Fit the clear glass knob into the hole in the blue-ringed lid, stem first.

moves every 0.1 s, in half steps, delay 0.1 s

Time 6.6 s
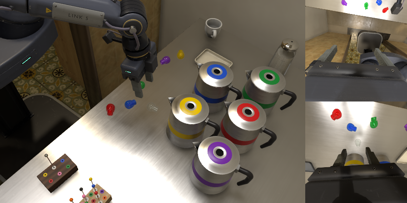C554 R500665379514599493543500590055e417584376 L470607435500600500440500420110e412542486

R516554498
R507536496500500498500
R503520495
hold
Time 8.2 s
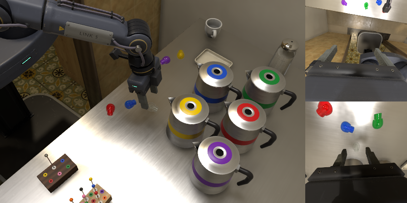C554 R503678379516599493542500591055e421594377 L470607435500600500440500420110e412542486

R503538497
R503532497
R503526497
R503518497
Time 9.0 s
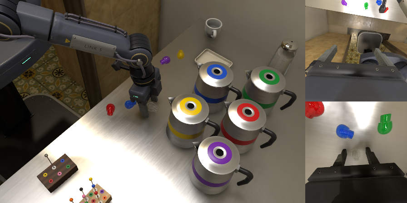C554 R503688379516599493542500591055e423600377 L470607435500600500440500420110e412542486

R501502498500498500460
R501502498500498500460
R501502498500500500460
R501502498500500500460
R501502498500500500463
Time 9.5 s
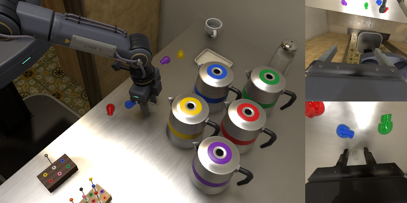C554 R503688379516598493541500591030e423600377 L470607435500600500440500420110e412542486

hold
R500488498502502500500
R500466498
R504446499510512498500
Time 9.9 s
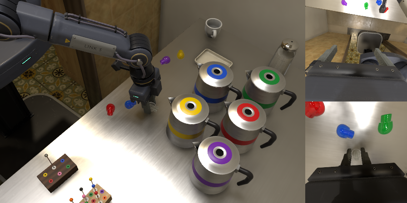C554 R503686379516598493542499591026e422598377 L470607435500600500440500420110e412542486

R505436503523528494500
R509436502534540489500
R509444502536542489500
R511452501537542491500
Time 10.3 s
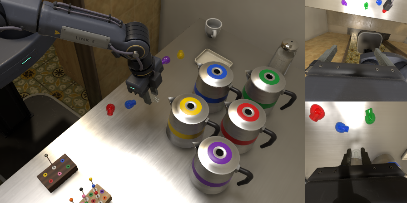C554 R504672380522597507560481578026e418588370 L470607435500600500440500420110e412542486

R513454503537542491500
R516456504536542489500
R517458504536542489500
R521458503536542489500
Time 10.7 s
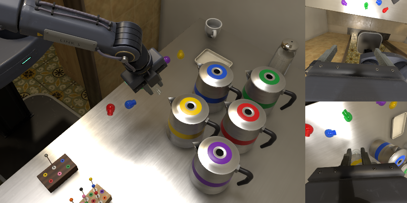C554 R507663381533592522576461551026e415583364 L470607435500600500440500420110e412542486

R523458502536542489500
R526460504536542489500
R527464501536542489500
R532466502536542489500
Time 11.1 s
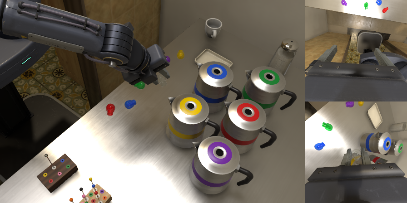C554 R512653382551579533583444506026e410577358 L470607435500600500440500420110e412542486

R532470504534540489500
R534474504534542489500
R536476503536542489500
R538478505536542489500
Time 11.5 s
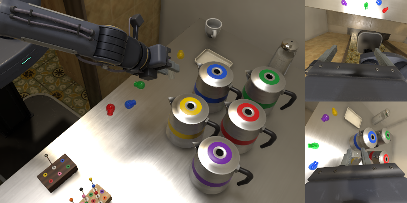C554 R518647383566567534575441470026e409576357 L470607435500600500440500420110e412542486

R542482504536542489500
R541484506534540489500
R542488504534542487500
R544492503536544489500
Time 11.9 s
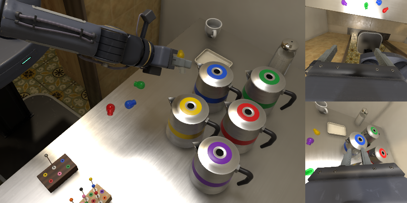C554 R527642384581552527555449434026e410578357 L470607435500600500440500420110e412542486

R544496503536544489500
R544498503534542489500
R544502503534542489500
R546504503536542489500
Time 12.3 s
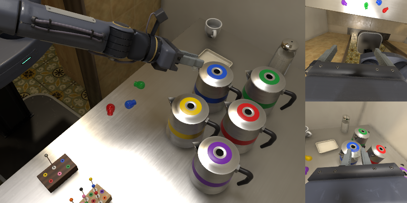C554 R538641385592539508521469407026e416586365 L470607435500600500440500420110e412542486

R547510505534542487500
R547512505530538488500
R545516505527532491500
R538516505517520496500
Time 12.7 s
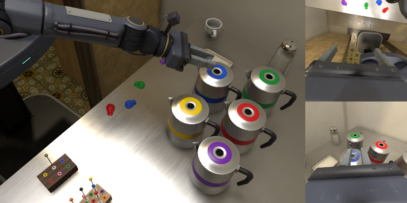C554 R546642386594531491493491401026e421595373 L470607435500600500440500420110e412542486

R530516503508510498500
R519510501503504497500
hold
hold
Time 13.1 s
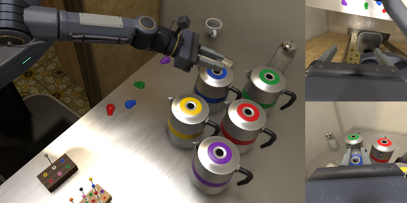C554 R552645387594530484483500401026e424607379 L470607435500600500440500420110e412542486

R501502498
hold
hold
R506508500499500502500
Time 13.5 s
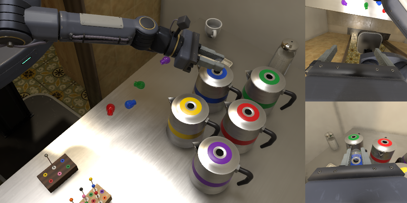C554 R552645388594530484483500401026e424608379 L470607435500600500440500420110e412542486

R509516504
R507516502500500502500
R503510497
R501510498
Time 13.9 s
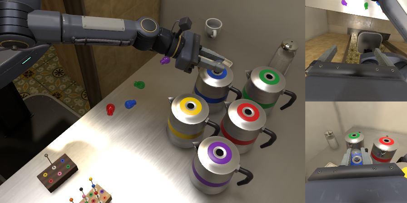C554 R553648388594531483483499401026e425611381 L470607435500600500440500420110e412542486

R501512498
R503514497
R503516497
R501518498
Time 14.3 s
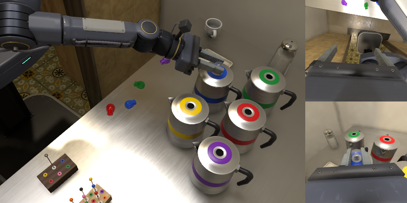C554 R553650388594531484483499401026e425613381 L470607435500600500440500420110e412542486

R501516498
hold
hold
hold
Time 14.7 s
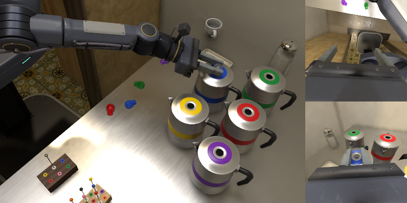C554 R553652388594530484483499401026e425614381 L470607435500600500440500420110e412542486

R501510498500500502529
hold
hold
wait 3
R501504498
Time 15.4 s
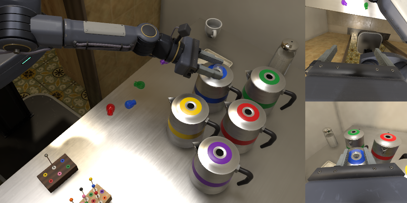C554 R553653388594531484483499401055e425614381 L470607435500600500440500420110e412542486

hold
R498496499
R488482501
R476460502
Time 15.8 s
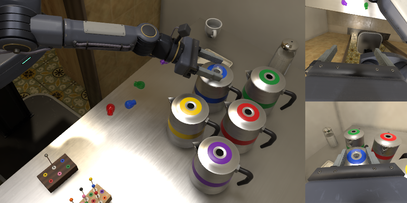C554 R553652389594531484483499401055e425611380 L470607435500600500440500420110e412542486

R464440503
R462428503e475402490
R468424504e472414495
R476432502
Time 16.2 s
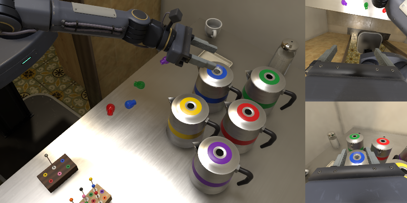C554 R546640390594531484483499401055e421595378 L470607435500600500440500420110e412542486

R484444500
R492468500
hold
R501498498
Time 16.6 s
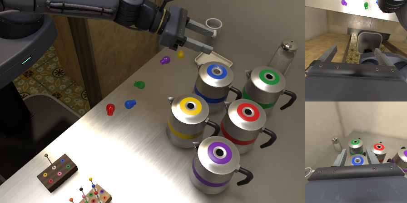C554 R542628391594531484483499401055e417584377 L470607435500600500440500420110e412542486

hold
hold
hold
hold
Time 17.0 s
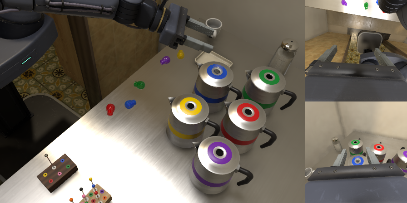C554 R542628391594531484483499401055e417585377 L470607435500600500440500420110e412542486

hold
hold
hold
hold
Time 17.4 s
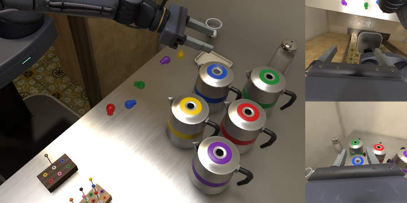C554 R542628391594531484483499401055e417585377 L470607435500600500440500420110e412542486

done
